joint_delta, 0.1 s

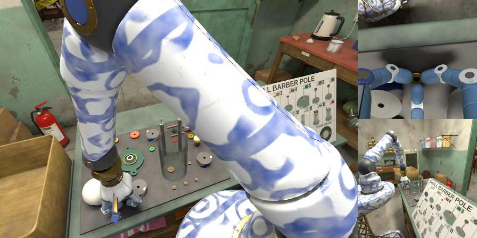R joints -23 46 4 117 -10 18 -3, 412 177 10, -1 -1 -100, 78 62 -1, 14, tips 0 -16 132, 13 7 132, -12 7 132. Torso joints 591. Base. Camera 101 181 589, 61 -44 -66, -59 -80 -1

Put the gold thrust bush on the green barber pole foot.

R503484503506501511499486t500504498i495497496m505497497 B500500500
